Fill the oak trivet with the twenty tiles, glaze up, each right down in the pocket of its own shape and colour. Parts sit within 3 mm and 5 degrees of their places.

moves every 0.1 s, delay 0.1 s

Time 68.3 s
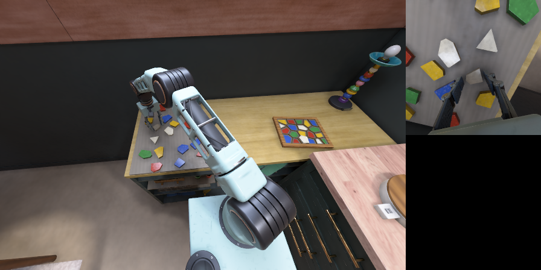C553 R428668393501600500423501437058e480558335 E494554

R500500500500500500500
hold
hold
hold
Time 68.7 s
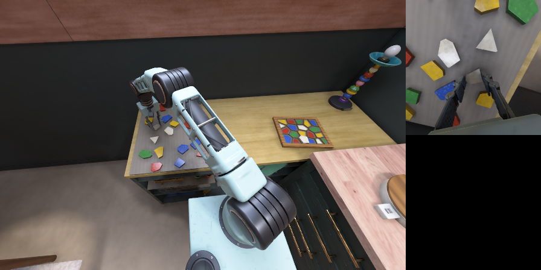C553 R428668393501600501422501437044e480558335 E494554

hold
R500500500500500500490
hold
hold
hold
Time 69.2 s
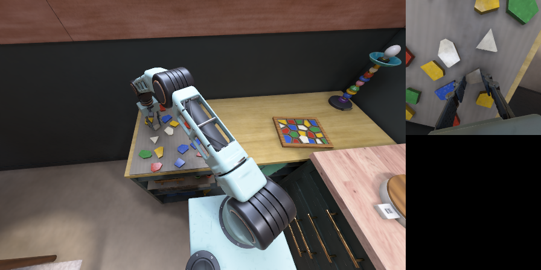C553 R428668393501600501422501437043e480558335 E494554

hold
R500494500
R501487500
R508483499500499500500
R518484497500498500500
R531486497500497500500
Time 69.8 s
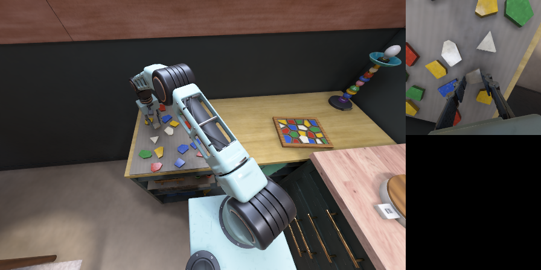C553 R430664393501600501423501436043e482554334 E494554

R543489495499496500500
R555494494499494500500
R561497493499493499500
R564499493500494499500
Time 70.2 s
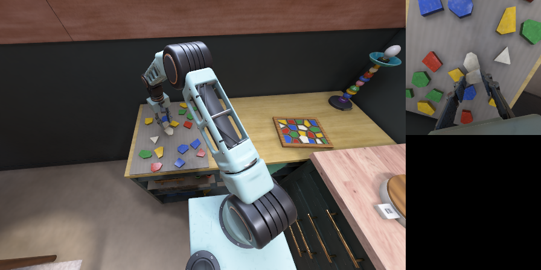C553 R448659391500600501427500432043e493540333 E494554

R564499493500494499500
R564500493499493499500
R563500494499493500500
R564500494499494500500
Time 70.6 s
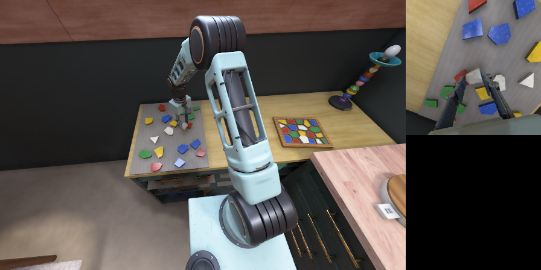C553 R476659388500600500434501425043e508529332 E494554

R564499493500494499500
R563500493500494499500
R564500493500494499500
R565500494499493500500
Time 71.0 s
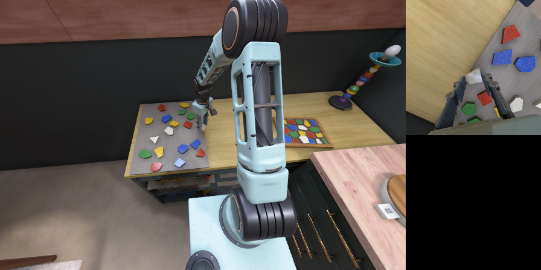C553 R503659385500600500442500419043e524523330 E494554

R564500493499493500500
R564500493500494499500
R564500494500494499500
R564500493500493499500
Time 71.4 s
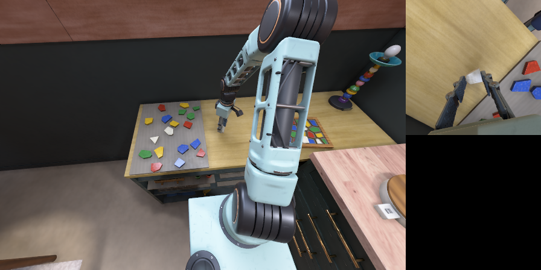C553 R531659382500600500450500413043e540521327 E494554

R564500493500494500500
R564500493500494500500
R564500493500493499500
R564500494500493499500
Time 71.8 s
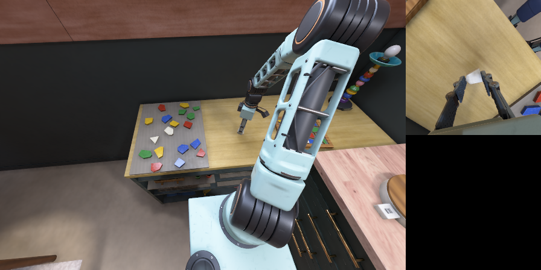C553 R559659379500600500459500409043e556521323 E494554

R564499494500494499500
R563500493500494499500
R564500493500494499500
R564500493500493500500
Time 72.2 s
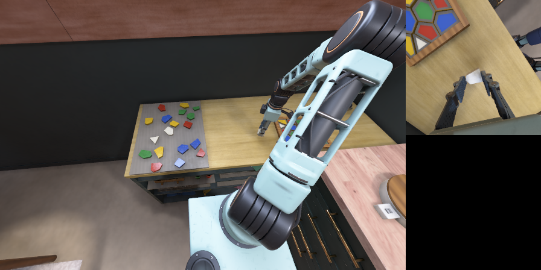C553 R587659376501600499468499405043e571525318 E494554

R564499494500493500500
R564499493500494499500
R565500493500494499500
R564500493500493499500
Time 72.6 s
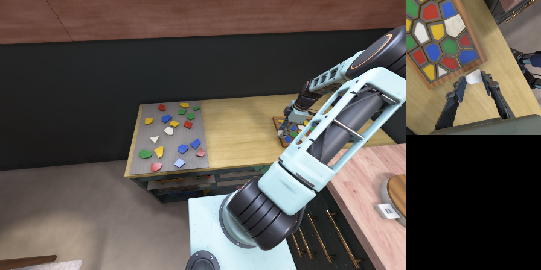C553 R615659373500600499478499402043e585532313 E494554

R564500494500493499500
R564500494501494499500
R562501493501494500500
R557501493500494499500
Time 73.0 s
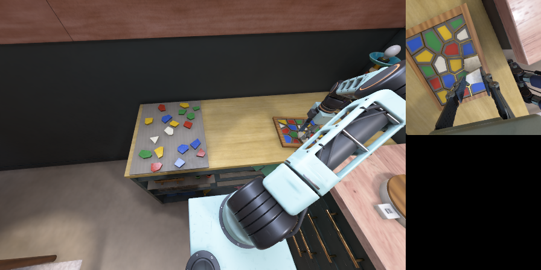C553 R643659370500600498488498401043e597545310 E494554

R550501495500495499500
R537502498501496499500
R526504498
R516505499500499498500
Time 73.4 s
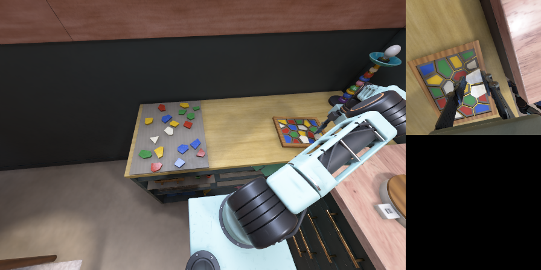C553 R664660367499600498496498400043e605562310 E494554

R509505500
R503504501
R501504500
hold
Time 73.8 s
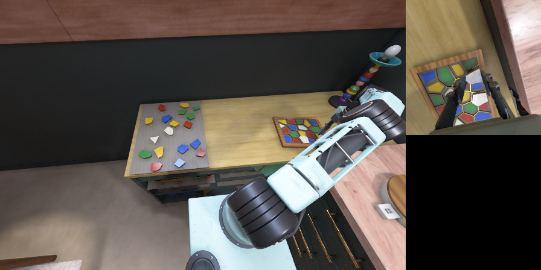C553 R669662367501600498497498400043e606567311 E494554

hold
hold
R500504500
R500508500501500501500
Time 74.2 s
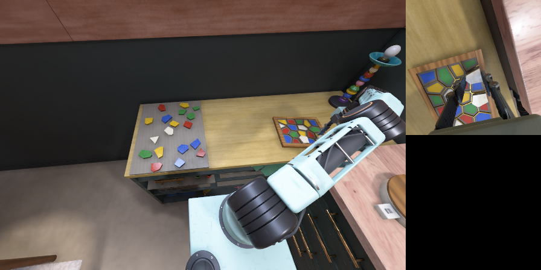C553 R669663367501600498497498400043e606568311 E494554

R500510500
R501507500
R500505500
R500504500
